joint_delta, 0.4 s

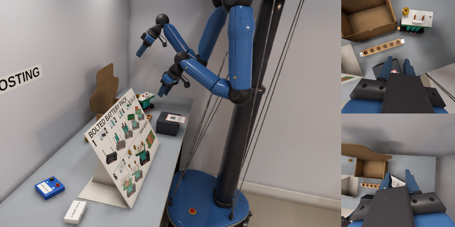R joints -8 6 132 0 -106 0, 508 -160 334, 53 6 -85, 13 -99 0, 40. L joints -35 -21 130 0 -84 0, 337 36 183, 35 -24 -91, -57 -82 0, 33. Torso joints 804. Base. Camera 264 1236 652, 2 -90 -44, -99 -7 10

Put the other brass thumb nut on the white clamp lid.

R498501499498500501500 L502499500502501498500 B512516616
